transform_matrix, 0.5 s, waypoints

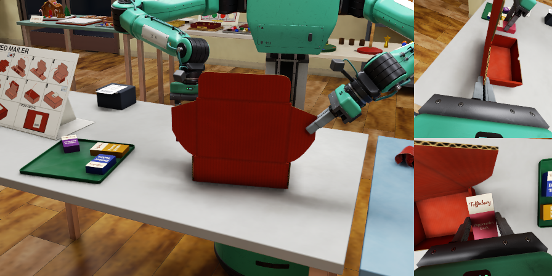R 647 -263 130, 22 0 -98, 2 -100 0, 56. L 727 63 181, 0 -71 -70, -100 -2 2, 3. Base. Camera 1733 -21 567, -91 -16 -39, -18 98 0
right matrix: 0.976 0.024 0.217 0.647 0.025 -1.000 0.001 -0.263 0.217 0.004 -0.976 0.130; gripper: 0.056
left matrix: 0.025 -1.000 -0.001 0.727 -0.702 -0.017 -0.712 0.063 0.711 0.018 -0.703 0.181; gripper: 0.003
base: 0.000 0.000 0.000

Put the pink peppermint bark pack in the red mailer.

right matrix: 0.976 0.023 0.217 0.646 0.023 -1.000 0.004 -0.087 0.217 0.001 -0.976 0.120; gripper: 0.054
left matrix: 0.024 -1.000 -0.001 0.727 -0.704 -0.016 -0.710 0.064 0.709 0.018 -0.705 0.180; gripper: 0.005
